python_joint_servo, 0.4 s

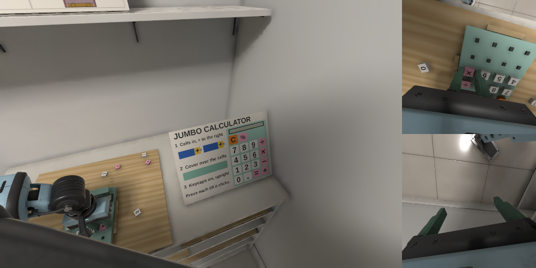R joints -3 28 -50 52 -163 22 -102, 40 -338 445, 1 0 -100, 62 79 0, 110. L joints 20 83 -46 128 -120 66 -102, 249 391 844, 0 -1 -100, -50 87 -1, 26. Torso joints 505. Base. Head 12 41. Camera 113 18 1438, 74 16 -66, 21 -98 0
right.servo_j([-0.051, 0.495, -0.878, 0.914, -2.850, 0.390, -1.775])
right.gripper.move(0.110)
left.servo_j([0.343, 1.451, -0.810, 2.237, -2.101, 1.151, -1.784])
left.gripper.move(0.026)
torso.move(0.505)
base.move(0.000, 0.000, 0.000)
head.move(0.210, 0.715)

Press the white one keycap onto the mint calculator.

left.servo_j([0.380, 1.447, -0.771, 2.227, -2.030, 1.200, -1.695])
left.gripper.move(0.035)
